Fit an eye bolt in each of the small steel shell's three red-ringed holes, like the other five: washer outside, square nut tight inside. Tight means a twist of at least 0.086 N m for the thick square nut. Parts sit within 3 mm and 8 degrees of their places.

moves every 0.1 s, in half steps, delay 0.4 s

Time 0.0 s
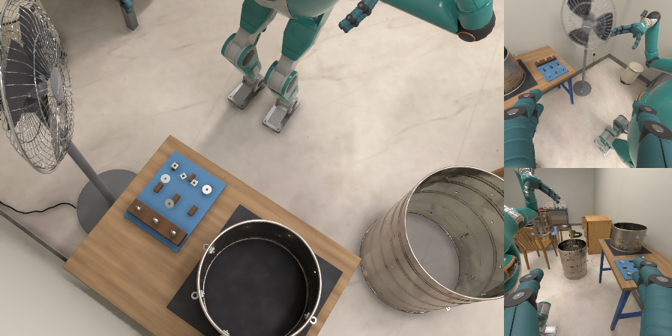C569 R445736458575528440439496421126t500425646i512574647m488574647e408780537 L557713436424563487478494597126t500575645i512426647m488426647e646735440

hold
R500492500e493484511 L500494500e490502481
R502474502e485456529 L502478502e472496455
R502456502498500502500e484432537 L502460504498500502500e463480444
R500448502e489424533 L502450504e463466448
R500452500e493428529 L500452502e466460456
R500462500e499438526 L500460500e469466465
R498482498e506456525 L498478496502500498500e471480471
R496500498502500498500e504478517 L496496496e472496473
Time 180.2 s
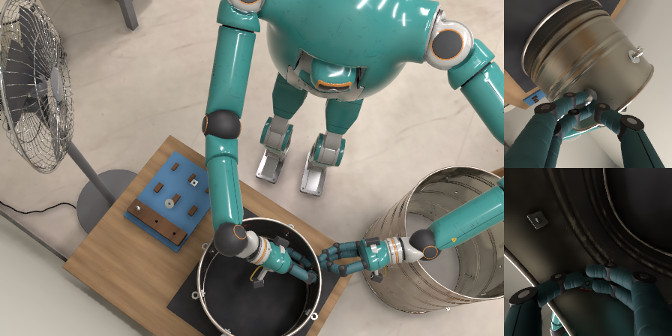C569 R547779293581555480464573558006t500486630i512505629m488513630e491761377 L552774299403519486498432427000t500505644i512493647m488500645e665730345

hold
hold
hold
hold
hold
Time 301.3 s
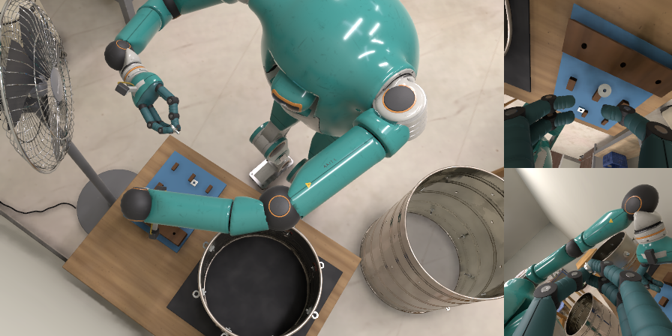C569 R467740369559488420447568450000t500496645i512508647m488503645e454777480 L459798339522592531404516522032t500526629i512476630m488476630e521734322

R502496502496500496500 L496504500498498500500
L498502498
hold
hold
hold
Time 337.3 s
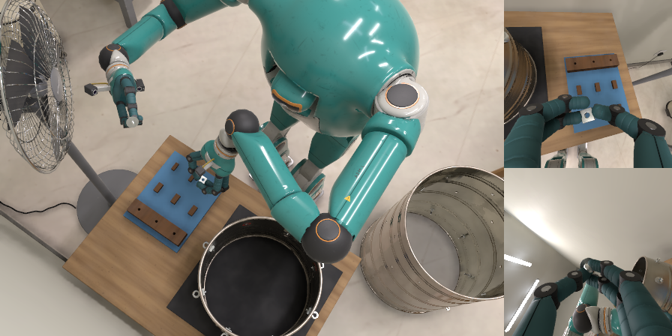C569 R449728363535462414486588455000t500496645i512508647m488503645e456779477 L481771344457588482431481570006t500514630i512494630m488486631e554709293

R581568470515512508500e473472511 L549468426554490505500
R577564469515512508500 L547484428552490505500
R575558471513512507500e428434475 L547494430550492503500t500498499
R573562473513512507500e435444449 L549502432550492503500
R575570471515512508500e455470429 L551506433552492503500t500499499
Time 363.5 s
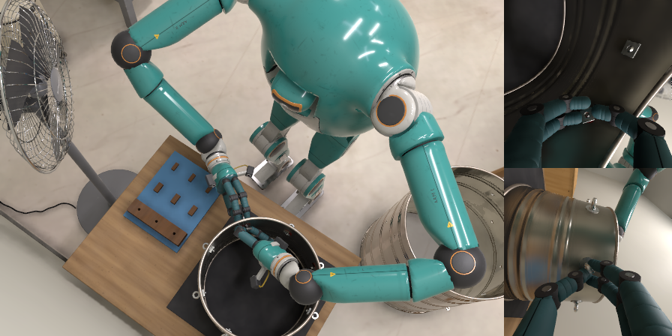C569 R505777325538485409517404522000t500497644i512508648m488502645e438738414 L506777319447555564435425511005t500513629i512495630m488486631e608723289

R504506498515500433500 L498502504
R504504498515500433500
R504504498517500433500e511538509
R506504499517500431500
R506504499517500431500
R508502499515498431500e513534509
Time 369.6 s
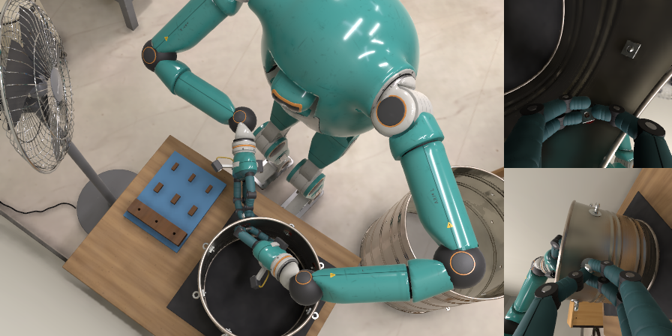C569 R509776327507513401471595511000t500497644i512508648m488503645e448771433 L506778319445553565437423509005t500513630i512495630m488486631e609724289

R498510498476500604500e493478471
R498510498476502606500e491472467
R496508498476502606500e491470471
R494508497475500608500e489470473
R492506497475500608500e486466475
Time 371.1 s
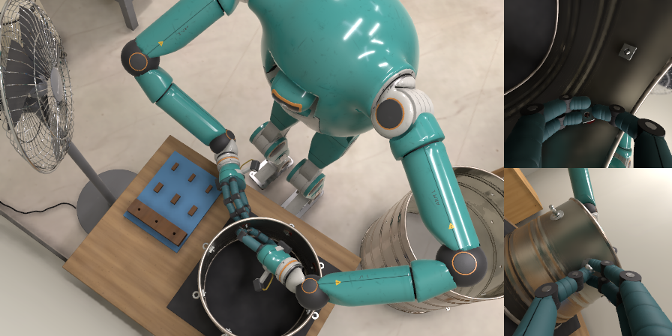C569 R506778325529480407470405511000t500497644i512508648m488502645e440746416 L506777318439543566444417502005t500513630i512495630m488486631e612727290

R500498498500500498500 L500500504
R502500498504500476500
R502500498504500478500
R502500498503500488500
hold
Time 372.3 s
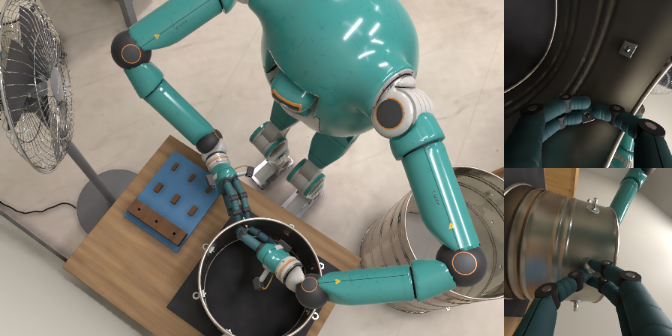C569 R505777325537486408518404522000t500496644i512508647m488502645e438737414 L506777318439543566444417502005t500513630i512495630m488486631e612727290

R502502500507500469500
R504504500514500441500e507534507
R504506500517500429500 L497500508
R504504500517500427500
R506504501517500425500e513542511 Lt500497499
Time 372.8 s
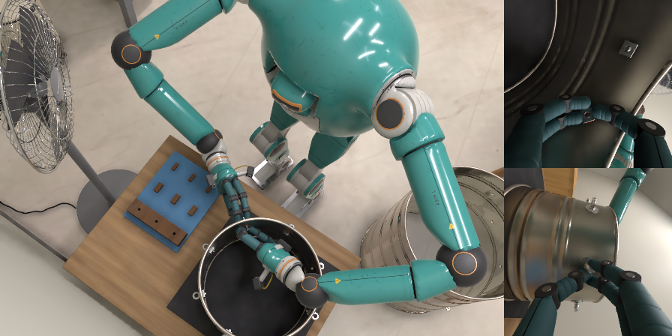C569 R505777325537485408514403521000t500497644i512508647m488502645e438738414 L506778319439543566444417502005t500514630i512495630m488487630e612727290

R506504501515500425500
R506502503515500427500 L499498508
R508502503517500427500e511534511
R508500503517498427500e511530509
R508498503517498427500e511530513
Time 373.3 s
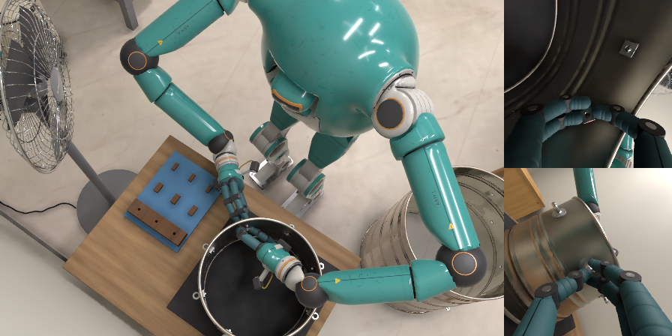C569 R506778325523479405445417505000t500497644i512508647m488502645e441751417 L506778319439544566444417502005t500513630i512495630m488486630e611727290

R508498503517500427500e513532515
R506496503515500427500e513530515
R506496503515500427500
R506494503517500427500
R504494500517500427500e509520515
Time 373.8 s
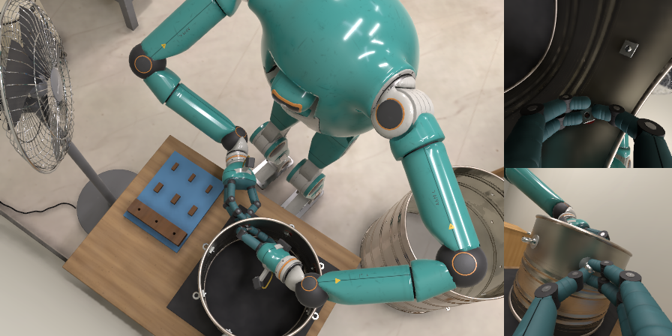C569 R508779325510484402404471495000t500497644i512508647m488502645e444759421 L506778319439544566444417502005t500513630i512495630m488486630e612727290

R504494500517500427500 L499500510
R504492502517500427500
R504492502515500427500e504516517
R502492500515500427500
R500492500515500429500
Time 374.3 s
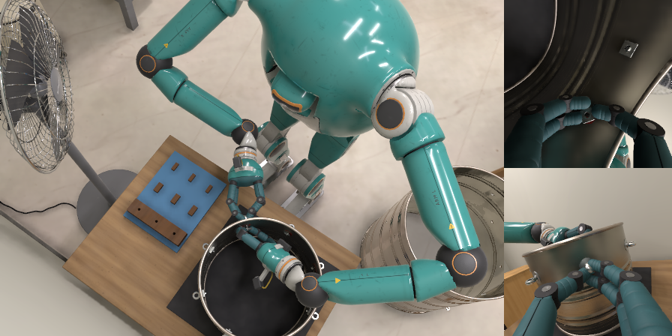C569 R509778325502496400408539496000t500497644i512508647m488502645e447766426 L506778319439544566444417502005t500513630i512495630m488486630e612727290

R500492500517500429500
R500492500517500431500 Lt500497498m500503500
R498494500508500457500
R500496500501500486500
hold
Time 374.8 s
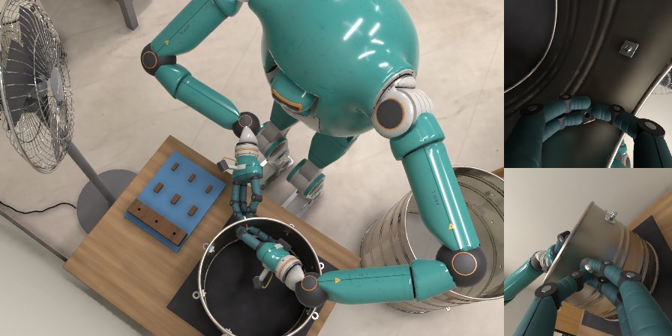C569 R509777326504509400447585505000t500497644i512508647m488502645e448770430 L506778319439543566444417502005t500513630i512495630m488487630e612727290

hold
hold
L500498504500502502500
R500500500 L500498502497504506500
R500500498e496494496 L500498500493506507500
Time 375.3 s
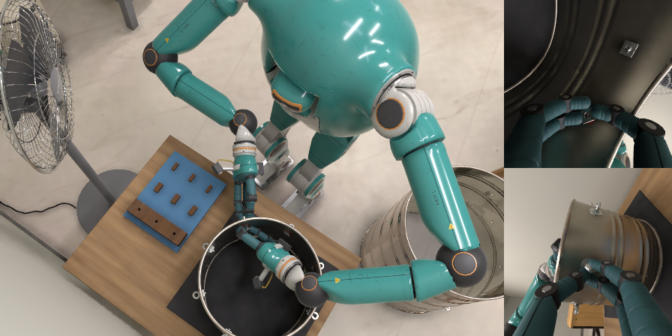C569 R509776326507513401471595511000t500497644i512508647m488502645e449772433 L506778319439543566444417502005t500513630i512495630m488487630e612727290

R500500496 L500500498491508509500
L500500496493504507500m500502500
Lt500498499m500503499
L500500500
L500500502
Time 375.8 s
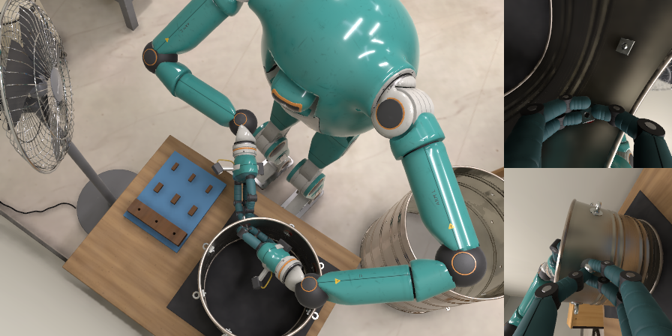C569 R509776326507513401471595511000t500497644i512508647m488503645e448771432 L506777319440543567448415508005t500513629i512495630m488486631e611728290

hold
hold
hold
hold
hold
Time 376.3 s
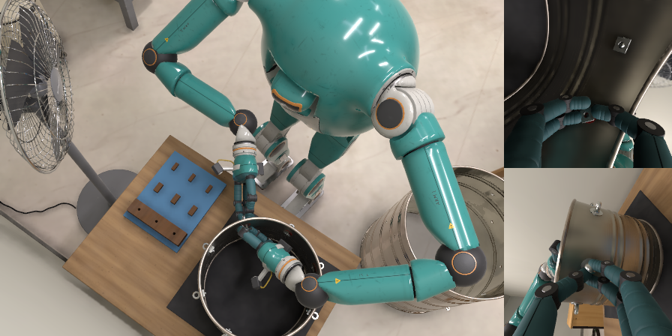C569 R509776326507513401471595511000t500497644i512509647m488503645e448771432 L506777319439543567449414509005t500513629i512495630m488486631e612728290

hold
hold
R500500500
R500500502
R500500504t500508496i500487494m500496498
R499500506t500504498i500490496m500499500
R499500506t500503499i500491496m500499500
hold
Rm500499499
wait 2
Rm500499500
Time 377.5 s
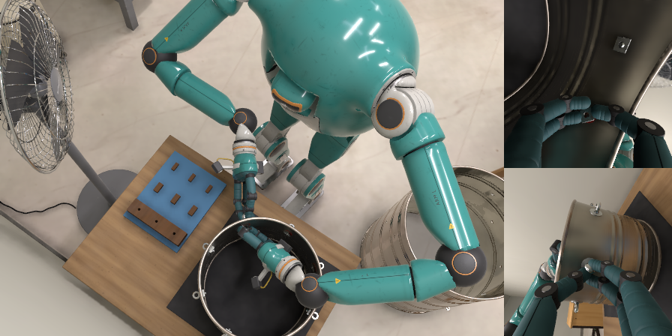C569 R509776327507513401471595511000t500496645i512509647m488503645e448771433 L506777319439543567449414509005t500513629i512495630m488486631e612728290

hold
hold
hold
Lt500499500m500504498
hold
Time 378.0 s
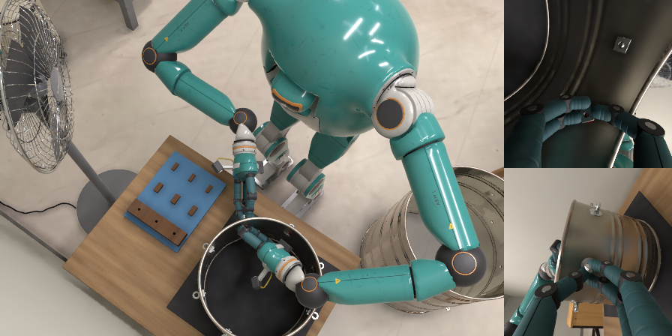C569 R509776327507513401471595511000t500496645i512508647m488504645e448771433 L506777319439543567449414509005t500513629i512495630m488486631e612728290

hold
R497500506500500502500
R497500510500500504500 L500498496
R497500514497500506500 L504492482
R496502516495500508500 L507480465500500496500
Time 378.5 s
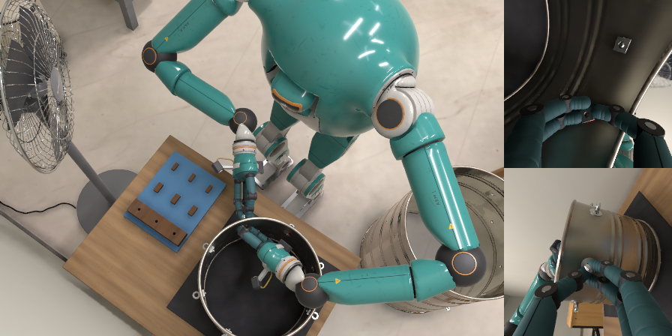C569 R509776327507513401471595511000t500496645i512508647m488503645e448771433 L506777319439543567449414509005t500513630i512495630m488486631e612728290

R494504520493500507500 L512454457503496486500
R494504523489500507500 L512428457504492476500
R487504529489502509500 L512408459503488470500
R475504532491504509500 L505406470495490467500
R449498525493510511500 L483430506476496474500
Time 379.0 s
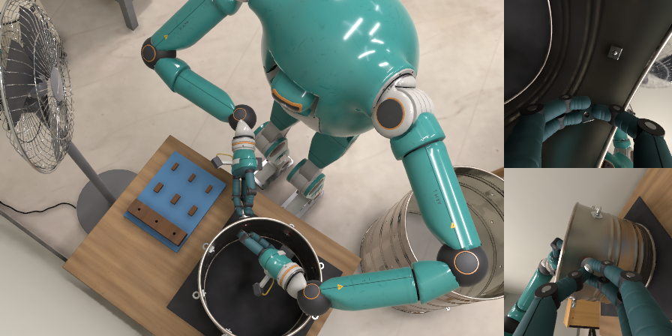C569 R508776330506511401466594508000t500496645i512508647m488503645e447771436 L507774314440544567447415508005t500513630i512495630m488486631e612727290

R422496518497518514500e478482538 L462458542457502484500
R402494519497524514500e472474539 L450486563449506491500
R391488524497524514500 L447504571446508495500
R391482530497522514500 L448518575446508497500e423482486
R392476536497522512500 L448524575444508497500
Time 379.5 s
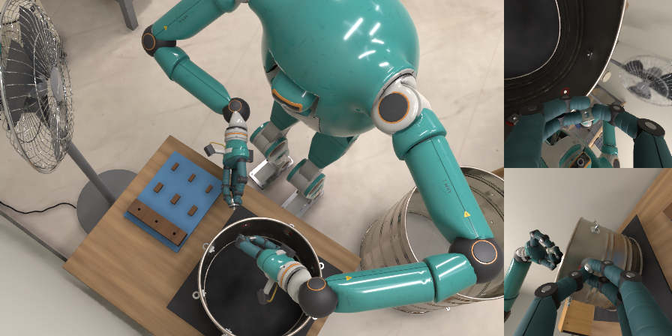C569 R497776337498504400457590504000t500496645i512508647m488503645e445772448 L506754310450568553427434516005t500513630i512495630m488486631e609710289

R396472540499520512500 L448530575444510495500
R397468542499518512500e474442560 L447534573446510495500
R397466544497516510500e478438560 L449542571446508495500t500498499m500504498
R401466545497516510500e482440557 L451552570444508495500
R414472540499516508500 L455564566444510493500
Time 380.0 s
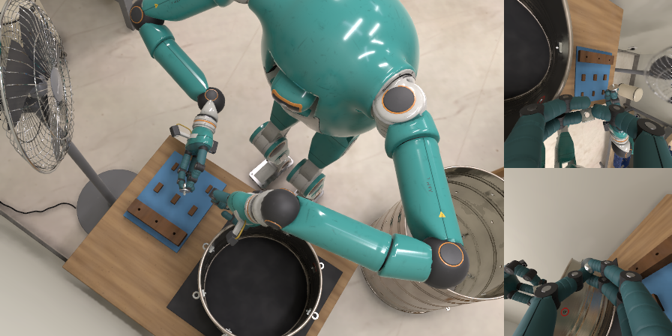C569 R471772345479500402449585511000t500496645i512508647m488503645e439764460 L494758327455587520427452549005t500513630i512495630m488486631e592706287

R424474533497514508500 L458572564444510493500
R443482525497510506500 L458578562445510491500
R460488516500506504500 L458582562447510489500
R481492508 L462584559451510489500
L467584551459508492500
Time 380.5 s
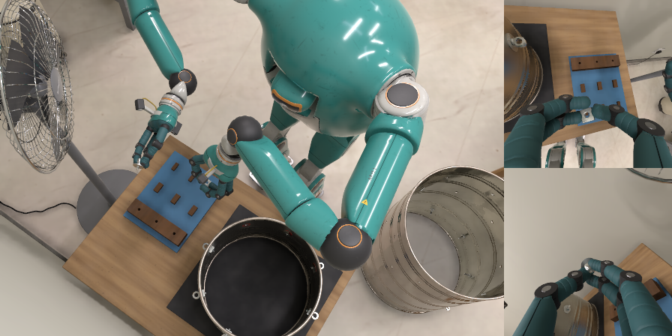C569 R445763356465496406443580518000t500496645i512508647m488503645e433749475 L481772345460589479432487572005t500513630i512495630m488486631e550708294

L478580536474506495500
L488570521488504499500
L495552510
L497536506
L500520502
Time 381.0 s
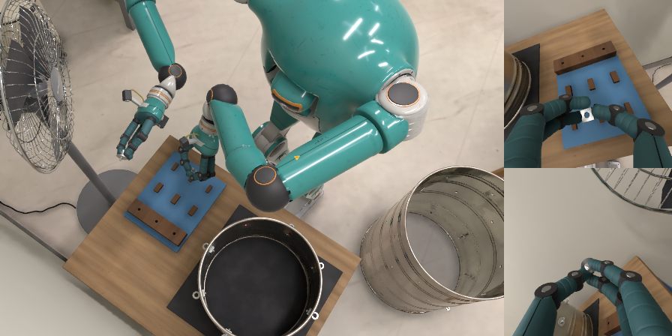C569 R437761359462495408442579520000t500496645i512508647m488503645e433743480 L471794359464575445438525574005t500513630i512495630m488486631e517720324

L500508500
L500502500
hold
hold
hold
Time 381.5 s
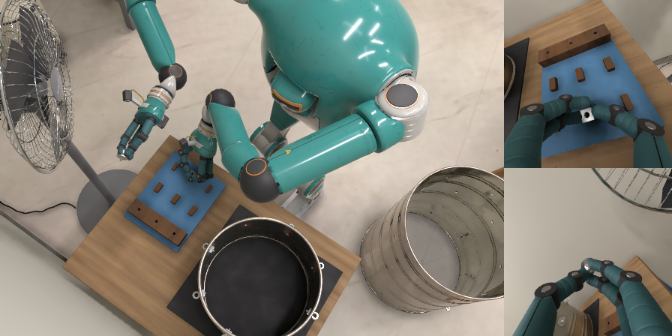C569 R437761359462495408442579520000t500496645i512508647m488503645e433744480 L470805361463574443439527574005t500513630i512495630m488486631e514729331

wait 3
L500508498
L500514498502500500500
L502516498502500502500
L502512498
L500508500502500500500
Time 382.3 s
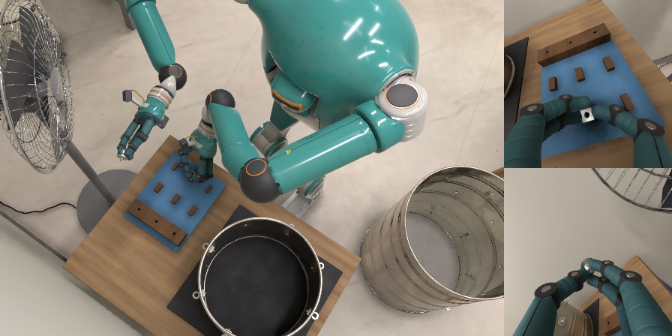C569 R437761359462495408442579520000t500496645i512508647m488503645e433744480 L469805361463574443439527574005t500513630i512495630m488486631e514729331

L500506500
hold
hold
hold
hold
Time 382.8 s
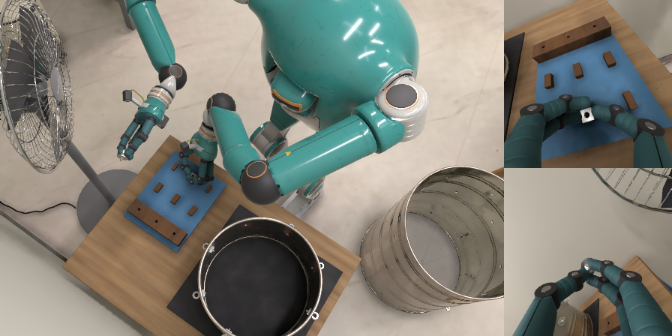C569 R437761359462495408442579520000t500496645i512508647m488503645e433744480 L470809361463574444439525575005t500513630i512495630m488486631e515731331

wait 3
Lt500499499m500502499
Lt500500499m500501500
Lt500502500i500498500m500498500
Lt500503500i500497500m500497500
Lt500504500i500495500m500496500
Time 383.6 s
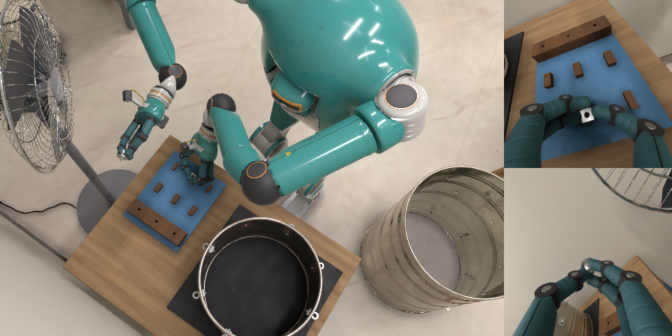C569 R437761359462495408442579520000t500496645i512508647m488503645e433744480 L470809361463574445439525575005t500513630i512495630m488486631e515731331

Lt500504500i500495500m500496500
Lm500499500
Lt500503500m500501500
hold
hold
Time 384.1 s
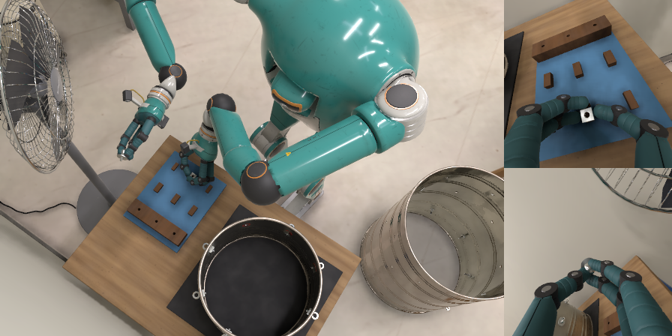C569 R437761359462495408442579520000t500496645i512508647m488503645e433744480 L470809361463574445439525575012t500517630i512492630m488483631e515731331

Lt500502501
hold
L500500500504500498500
L500500498511500493500
L500498498517500488500t500500501
L500498498519500488500t500499500i500498500
L500498498515500489500t500498500i500495501
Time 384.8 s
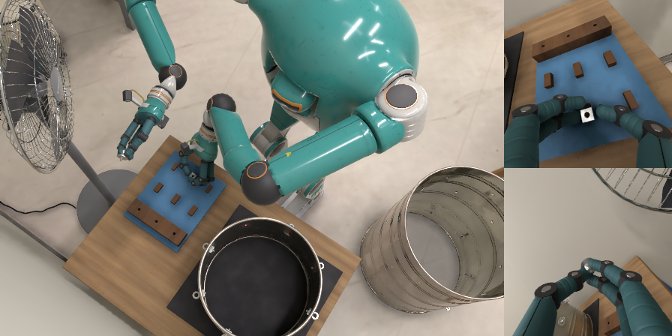C569 R437761359462495408442579520000t500496645i512508647m488503645e433744480 L470809361463575445439525575016t500519629i512489630m488483631e515731331

L500498498509500493500
L500500500504500496500e502492496
Lt500499499
hold
hold
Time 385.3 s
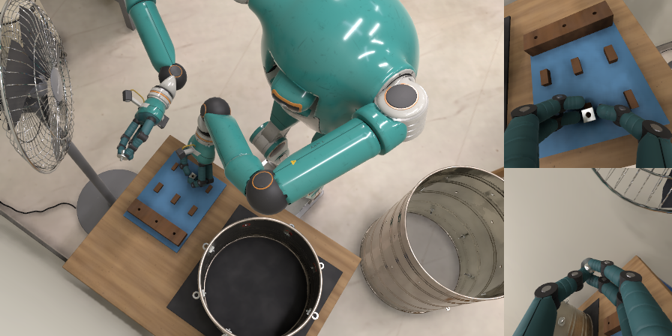C569 R437761359462495408442579520000t500496645i512508647m488503645e433744480 L470808361470585456441520578017t500519630i512486630m488483631e518729325

hold
hold
L500498500
L500496502
L500496502
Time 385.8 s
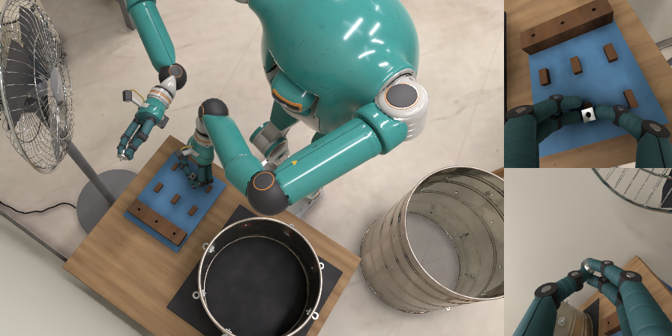C569 R437761359462495408442579520000t500496645i512508647m488503645e433743480 L470808361471586457441520578017t500518629i512484631m488483631e518728325

hold
hold
Lt500495500i500505500m500505500
hold
Li500505500m500505500
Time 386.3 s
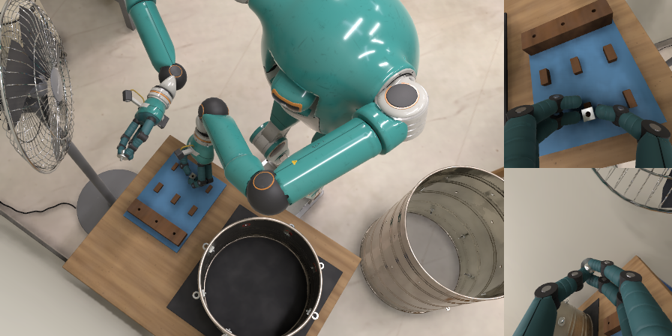C569 R437761359462495408442579520000t500496645i512508647m488503645e433743480 L470808361471585457441520578017t500518629i512484631m488483631e518728325

Lt500499500i500505500
Lt500502500i500505500m500500499
Li500505500m500500499
Lt500500499i500502500m500501499
Lt500497499i500500499m500503499
Lt500496499i500500499m500504499
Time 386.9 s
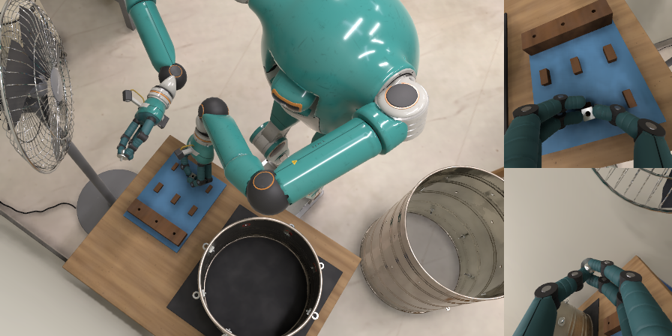C569 R437761359462495408442579520000t500496645i512508647m488503645e433743480 L470808361471585457441520578009t500514630i512490631m488487632e518728325

Lm500503499
hold
hold
hold
hold
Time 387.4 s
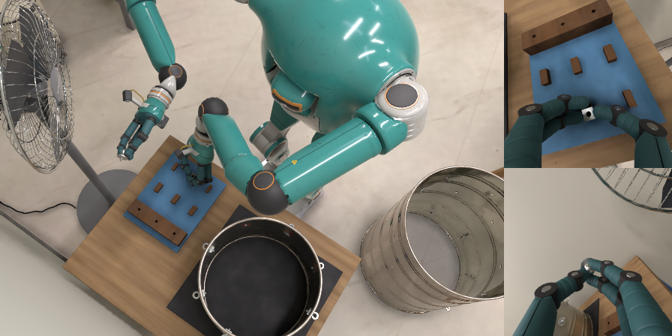C569 R437761359462495408442579520000t500496645i512508647m488503645e433743480 L470808361471585457441520578007t500515629i512493630m488487631e518728325

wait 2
L502494500m500504499
L502490500
L500486500
L498484500
L498486500t500498499i500501500m500504498
L500490500
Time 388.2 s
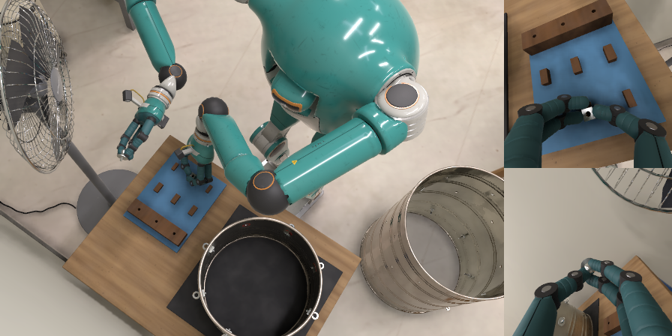C569 R437761359462495408442579520000t500496645i512508647m488503645e433743480 L470807361471586457441520578007t500514629i512493630m488487631e518727324

hold
Li500501500
hold
hold
hold
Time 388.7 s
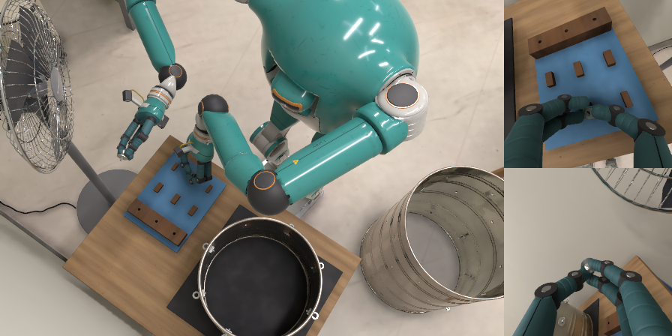C569 R437761359462495408442579520000t500496645i512508647m488503645e433743480 L470804361471585457441520578005t500513629i512494630m488488632e518726324

Lt500498500m500505497
hold
hold
R489500509
R478500518 L500500500502500498500
R467500527 L498502500505498488500
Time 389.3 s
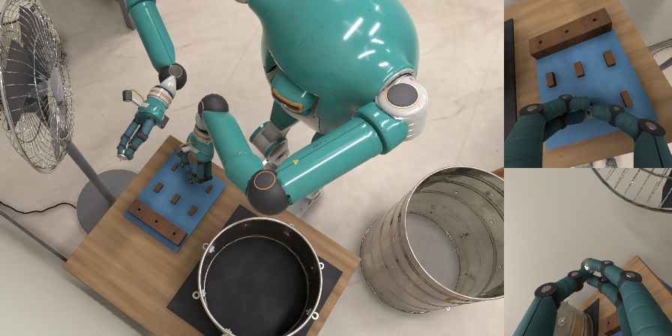C569 R437761359462495408442579520000t500496645i512508647m488503645e433743480 L470804361471585457441520578004t500513629i512495630m488488632e518726324

R458500534 L498504500506496478500
R456500538 L498504500508494475500
R458500536e505462531 L498506500509494473500
R467500527e502468520 L498506498509494473500
R476500520 L498506498509494473500
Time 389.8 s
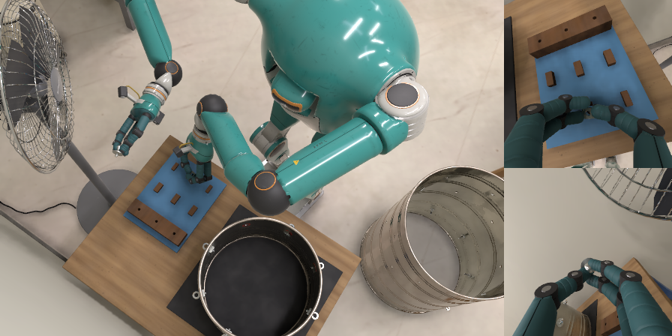C569 R432761363462495408442579520000t500496645i512508647m488503645e434738486 L470804361477588459441521578004t500513629i512495630m488488632e518726324

R487500511 L498506500509496473500
L498506500508496475500
L498510498506496480500
L498510498506496484500
L500508500
